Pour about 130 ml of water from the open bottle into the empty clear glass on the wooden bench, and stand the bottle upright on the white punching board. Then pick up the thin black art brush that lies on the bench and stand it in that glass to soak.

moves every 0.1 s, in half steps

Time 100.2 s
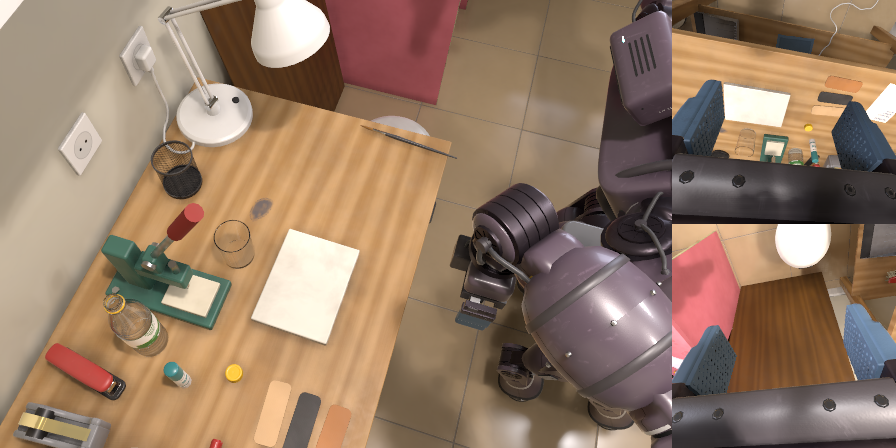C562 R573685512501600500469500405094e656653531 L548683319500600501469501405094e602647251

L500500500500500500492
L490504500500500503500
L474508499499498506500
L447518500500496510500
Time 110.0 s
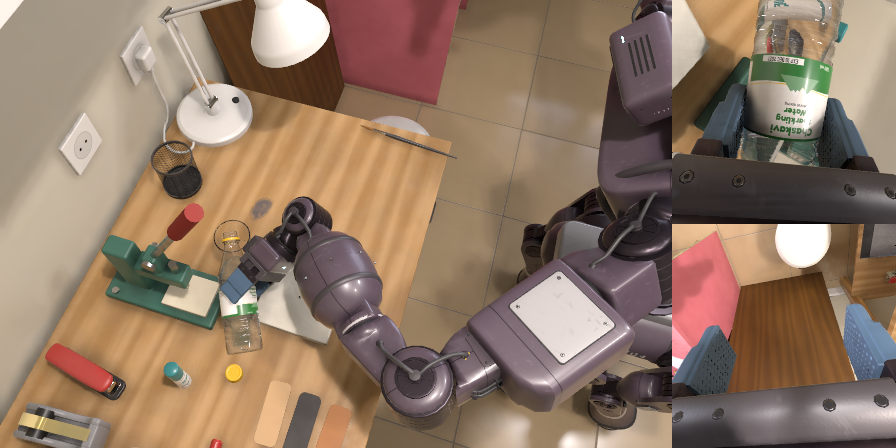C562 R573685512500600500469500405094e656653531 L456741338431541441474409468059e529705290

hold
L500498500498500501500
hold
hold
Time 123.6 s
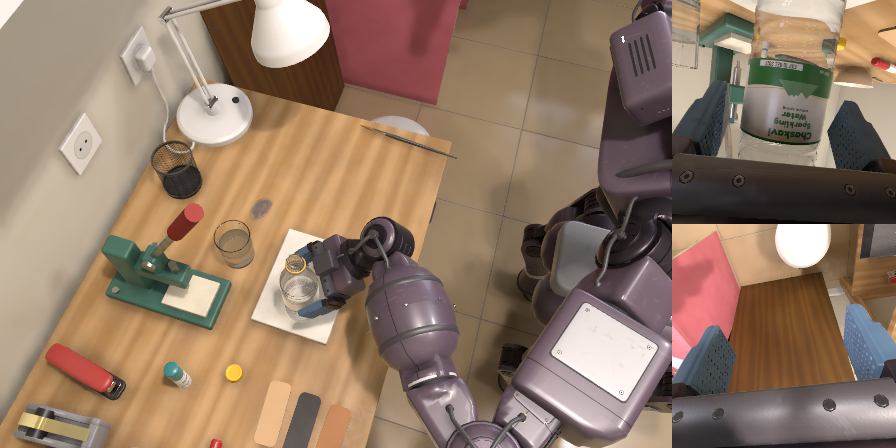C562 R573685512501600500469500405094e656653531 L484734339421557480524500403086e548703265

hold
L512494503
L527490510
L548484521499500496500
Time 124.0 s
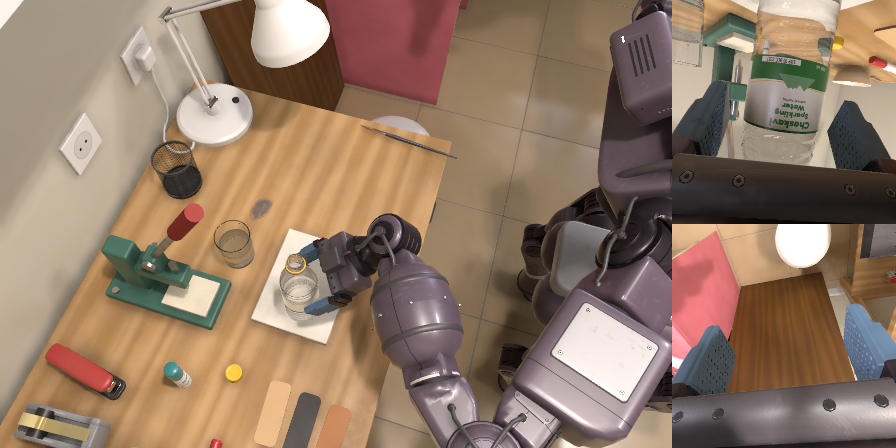C562 R573685512500600500469500405094e656653531 L488733340421557480524500403086e548702265

L564486535500504490500
L567498560500508483500
L564510579501512474500e456542555
L559520596500516467500e448550574
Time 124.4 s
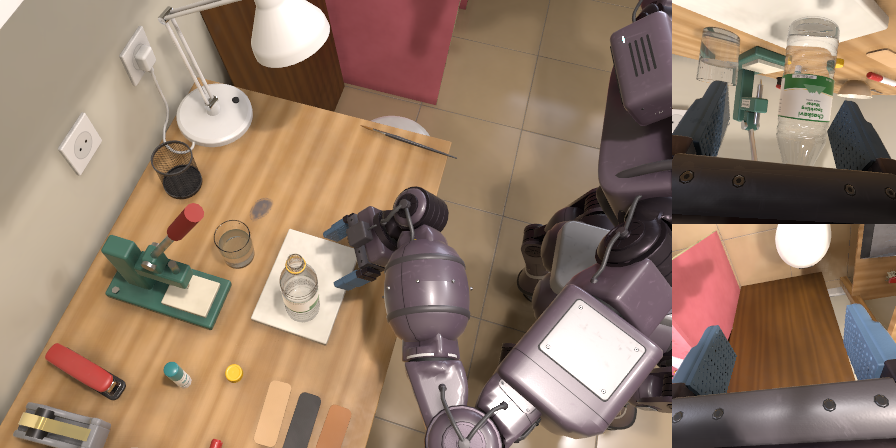C562 R573685512501600500469500405094e656652531 L501733353428568485518497402086e542708272

L556522601499520466500e448548584
L554522605500520467500e446524588
L552524606500520467460e443494588
L549524606500522467460e446474588
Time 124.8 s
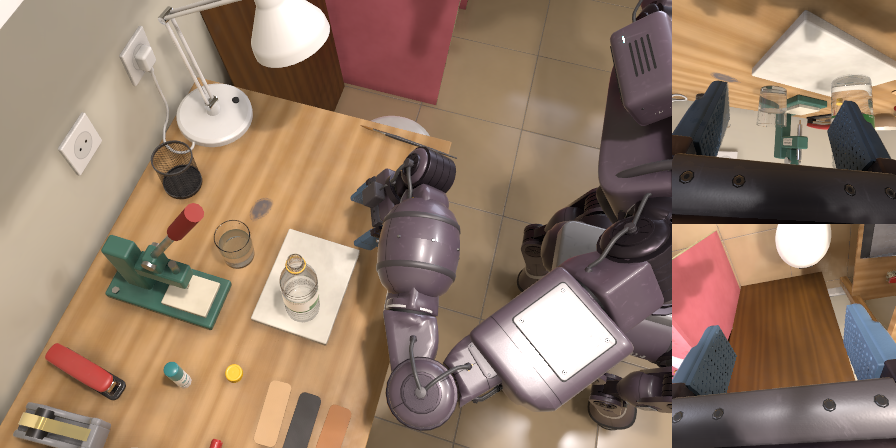C562 R573685512501600500469500405094e656652531 L513737375445583494502494400086e531713289

L549524606500522467460e452468589
L551522604502520469500e457466592
L554522605500520470500e465484596
L555524604499520468467e472490596
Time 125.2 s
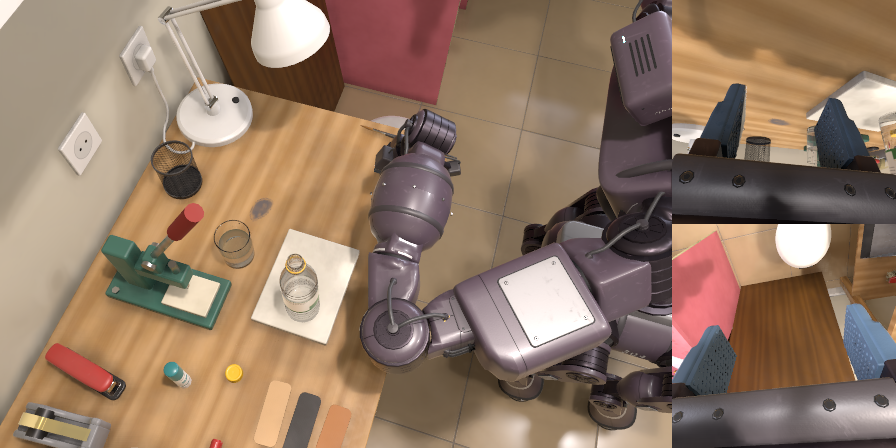C562 R573685512500600500469500405094e656652531 L524742396464593500486494401053e522707309

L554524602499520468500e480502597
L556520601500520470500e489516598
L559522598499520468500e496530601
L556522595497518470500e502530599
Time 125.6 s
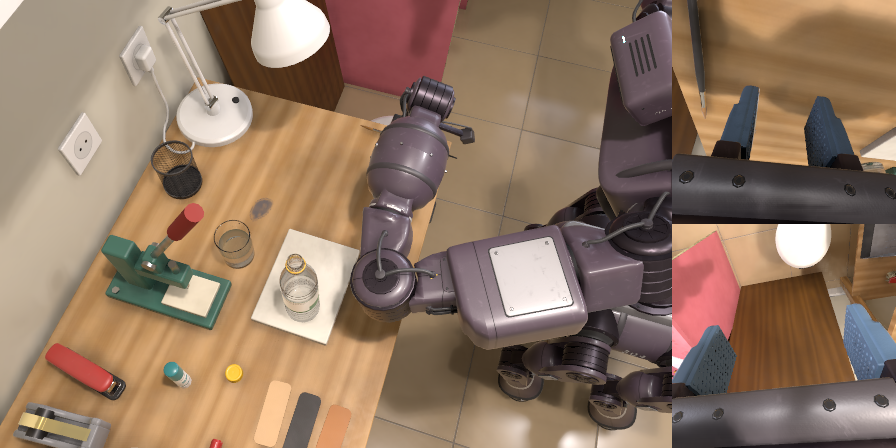C562 R573685512501600500469500405094e656652531 L535747417486599502471498404042e519710330

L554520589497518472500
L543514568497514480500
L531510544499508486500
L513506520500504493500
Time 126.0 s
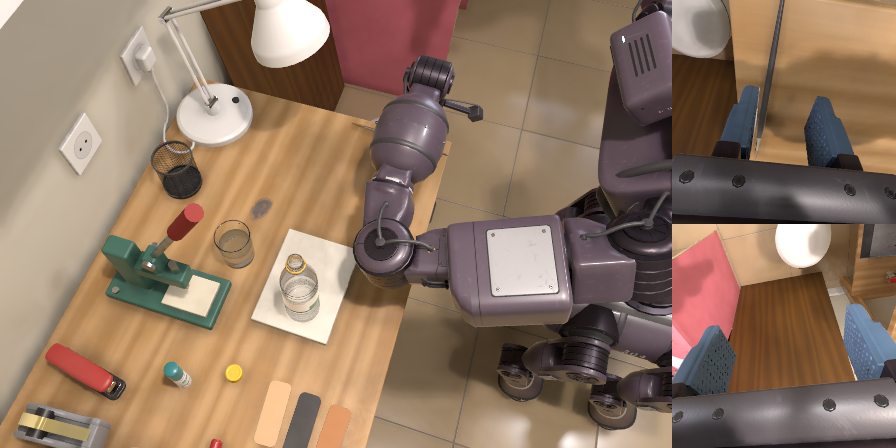C562 R573685512500600500469500405094e656653531 L544750430500600500463500407042e521715346

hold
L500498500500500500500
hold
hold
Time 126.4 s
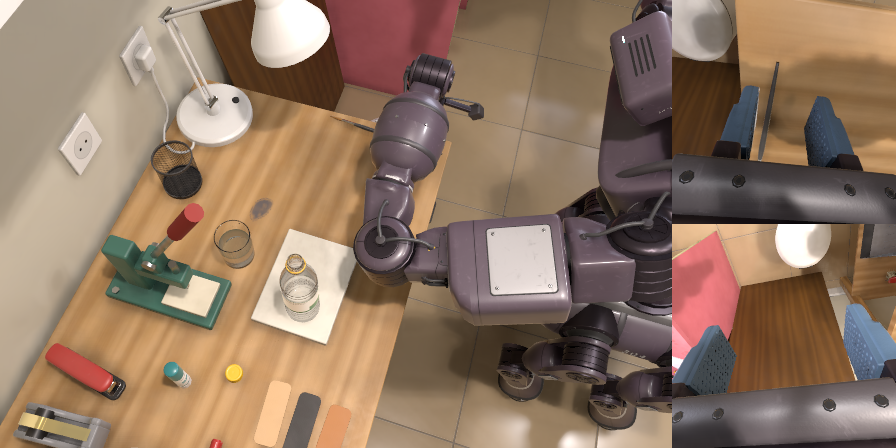C562 R573685512500600500469500405094e656653531 L544750430500600500462500407042e521715347

L491508504500500500488
L481514512
L467524522
L456532531500502500500
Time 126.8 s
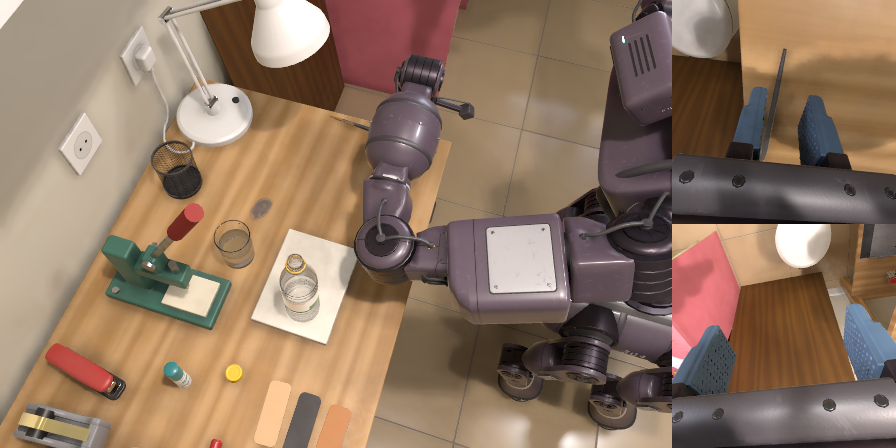C562 R573685512500600500469500405094e656653531 L539753433500600500462500407030e521716348

L456538531
L460538527
L476534518
L487528510
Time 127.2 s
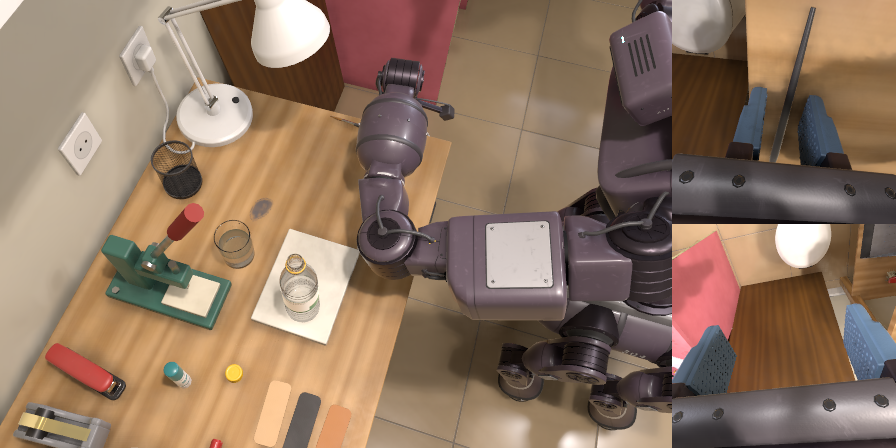C562 R573685512500600500469500405094e656653531 L532761438500600500461500408030e523718352

L495520504
L498514501
L500512500
hold
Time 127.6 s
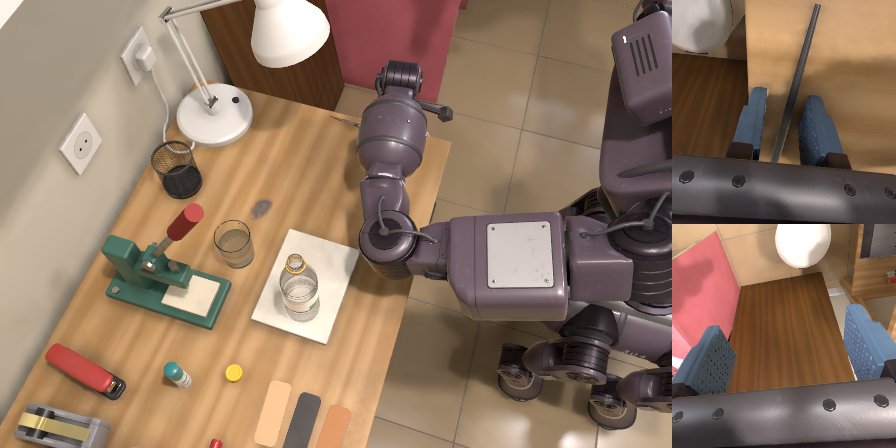C562 R573685512500600500469500405094e656652531 L532762439500600500461500408030e523719352

hold
hold
L500508500
L500504500500500500470
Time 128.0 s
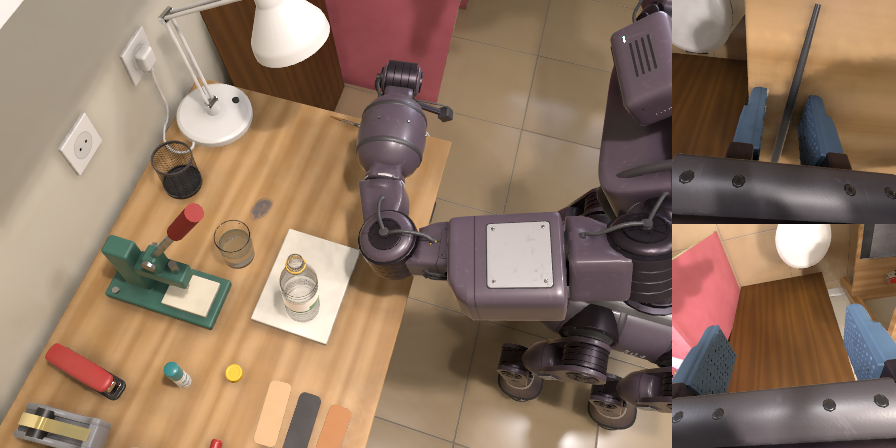C562 R573685512501600500469500405094e656652531 L532762439500600500461500408030e523719352

hold
hold
hold
hold
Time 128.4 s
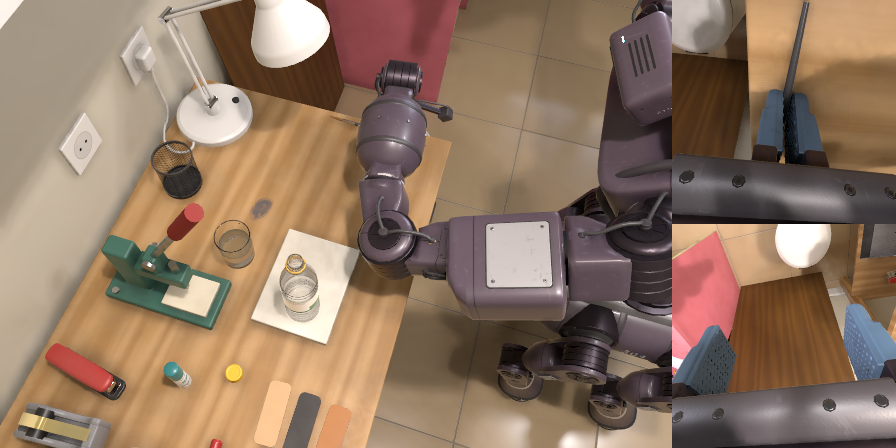C562 R573685512500600500469500405094e656653531 L532762439500600500461500408007e523719352

hold
hold
hold
L500494497500502500500e496488498
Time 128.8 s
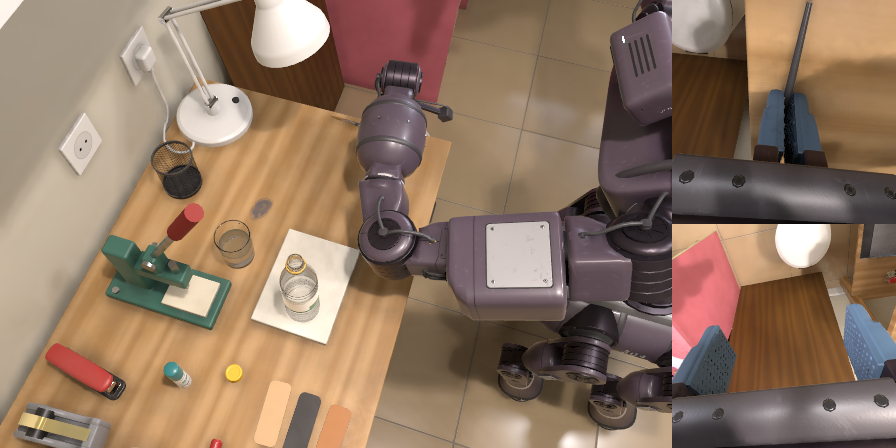C562 R573685512500600500469500405094e656653531 L532762439500600500461500408006e523719352

L500484493498504501500
L498466484494510505500
L495456474486516508500
L491452462482522509500
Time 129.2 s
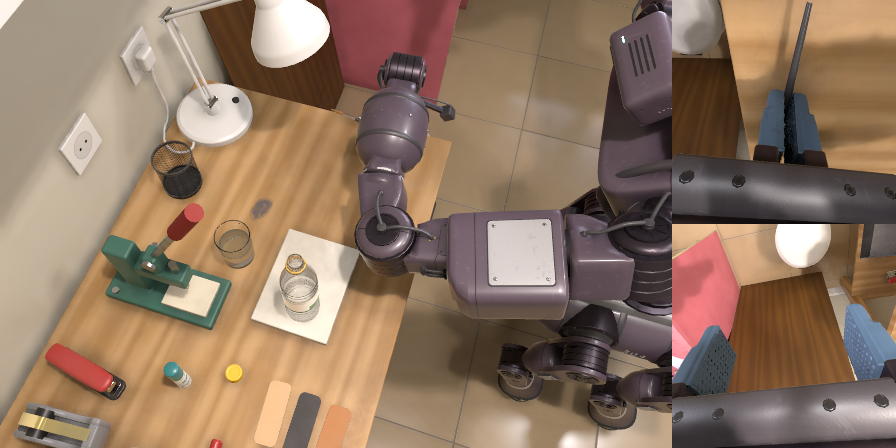C562 R573685512500600500469500405094e656653531 L531754434496600494454492412006e521714351

L487454452477526510500e486438488
L480454447477528510500e482414483
L478452447476528508500e483398480
L472454443476528505500e488398477
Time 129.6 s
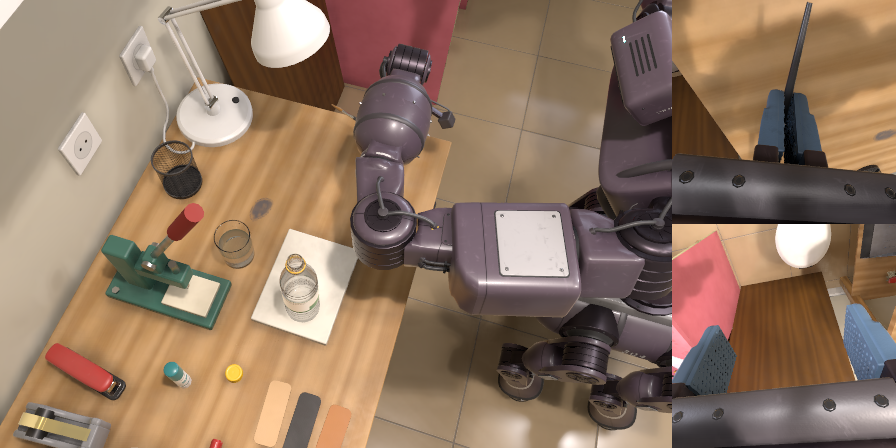C562 R573685512500600500469500405094e656652531 L527746425487597481440477423006e518698348

L466456441476530505500e494398475
L462454439476530505500e500408470
L459454436476528505500e504416469
L455454434475528504500e506424465
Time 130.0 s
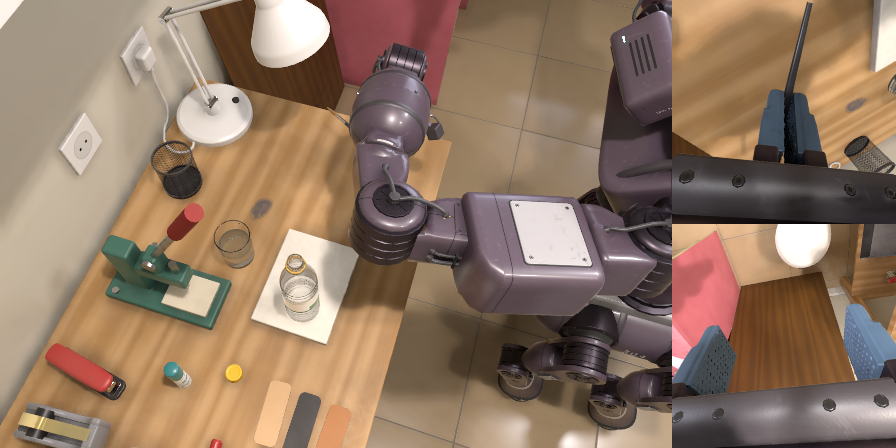C562 R573685512500600500469500405094e656652531 L520736412478592469427463443006e518678341

L451458432474528502500e510428463
L447456430473528500500e513432460
L442452426473526500500e513442458
L441454424473524500500e517440460
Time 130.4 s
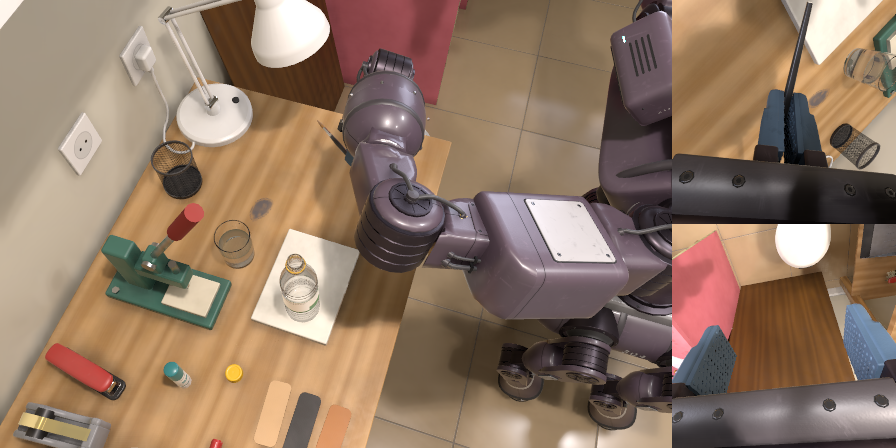C562 R573685512500600500469500405094e656652531 L507726395469584456417453469006e520664333

L437458422470524500500e517448460
L436456421470524500500e516462458
L434458419469522498500e514476455
L430460420469520498500
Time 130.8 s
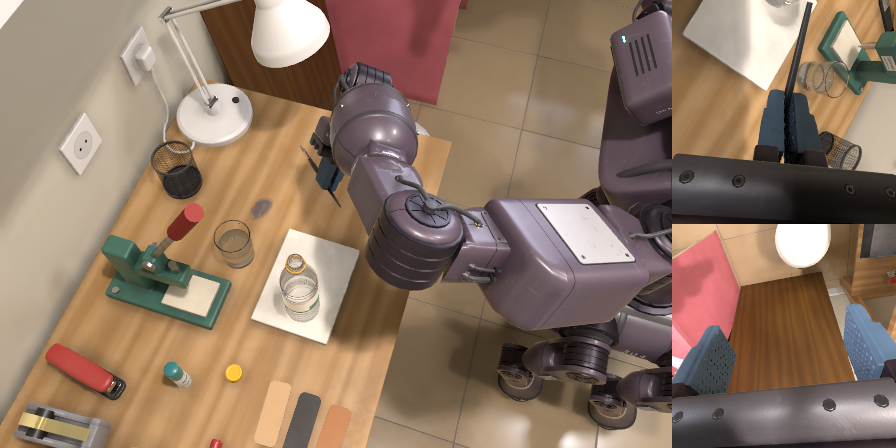C562 R573685512500600500469500405094e656652531 L493717378461573444414450494006e523656324

L427462422466518498500
L425468424466516498500
L422472426464516499500e509488478
L420476427464514499500e506490488
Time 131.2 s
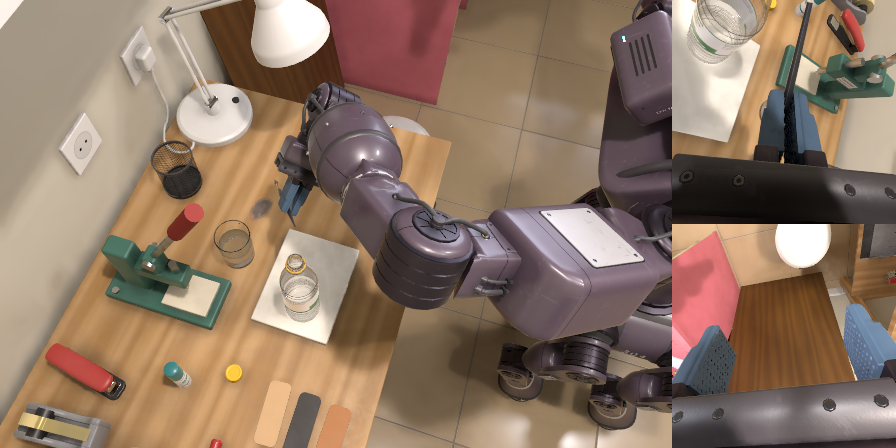C562 R573685512501600500469500405094e656652531 L477710362455558432413453517006e525654317

L420480433464512499500e502496496
L417490440466510498500
L420496447468510497500
L438498461473506498500
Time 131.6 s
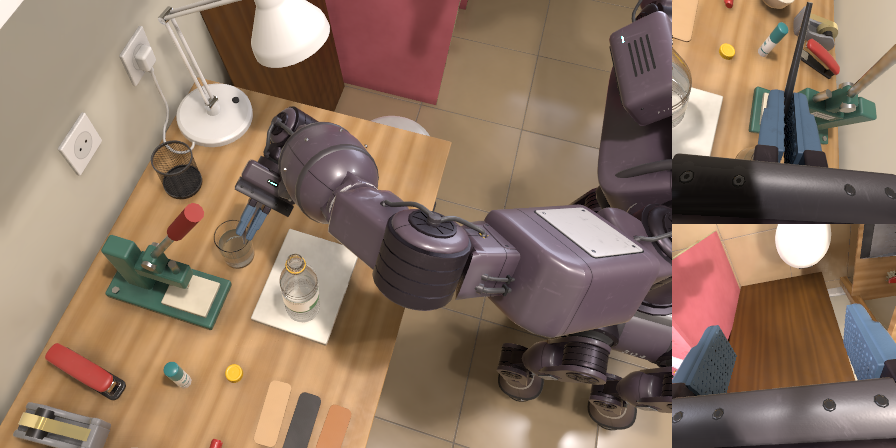C562 R573685512500600500469500405094e656653531 L461708350452542423414461533006e525654316

L458500477483504500500
L478502491
L493502498497502500500
hold
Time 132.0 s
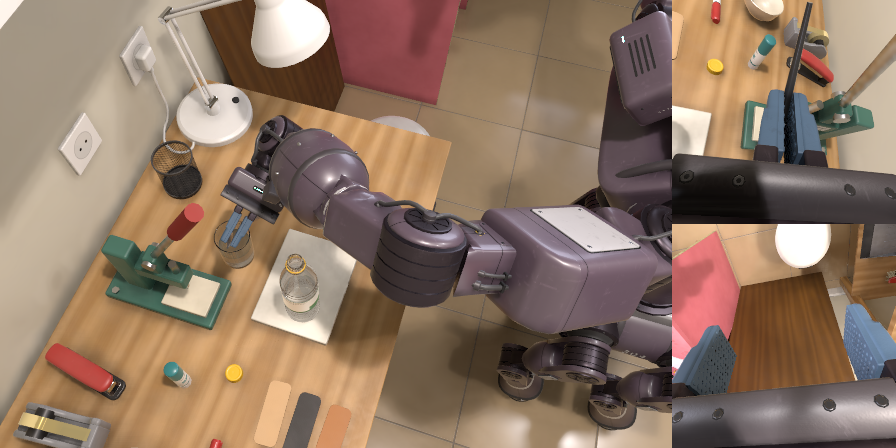C562 R573685512500600500469500405094e656652531 L457708348450538422415463536006e524655318

hold
hold
hold
L500502500
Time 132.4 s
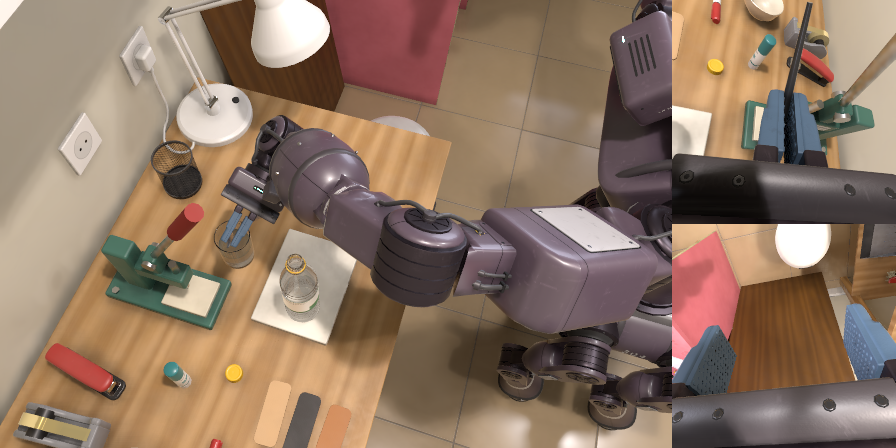C562 R573685512501600500469500405094e656652531 L457708348450538422415463536006e524655318

hold
L498502501
hold
hold
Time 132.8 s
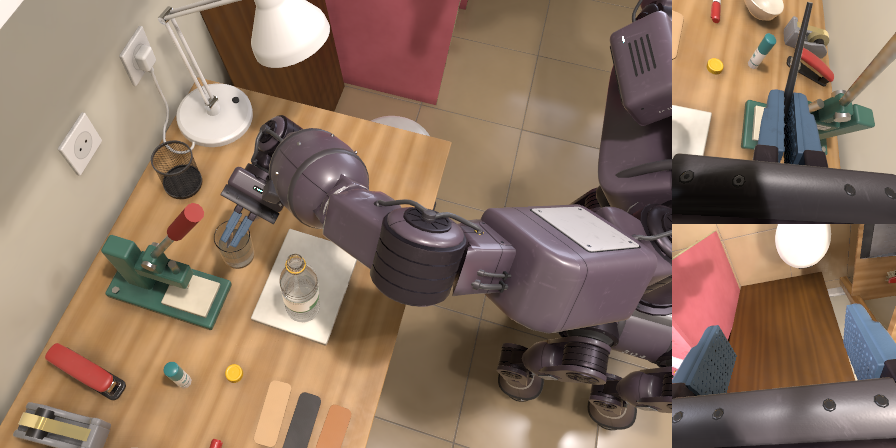C562 R573685512500600500469500405094e656652531 L456708348450538422415463536006e524656318

hold
L501508502
L502520506
L501536512498500501500
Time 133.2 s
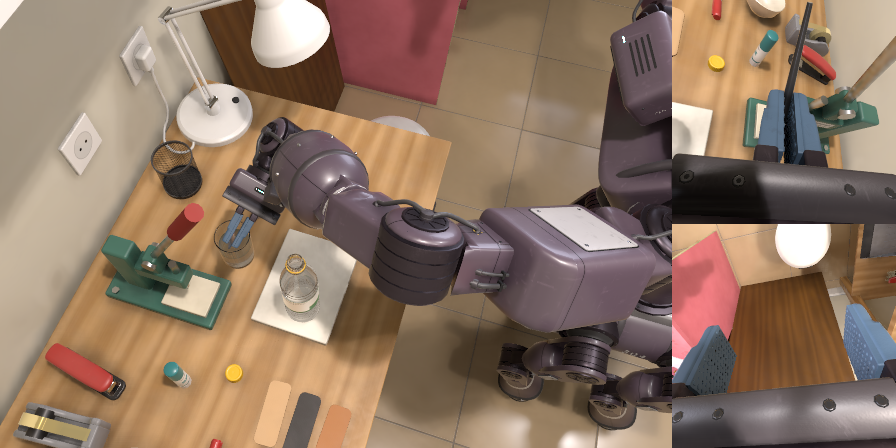C562 R573685512500600500469500405094e656652531 L457711349450538422415463536006e524657319

L499548516e489520526
L500554517
L502552516499500498500
L501548514499500498500
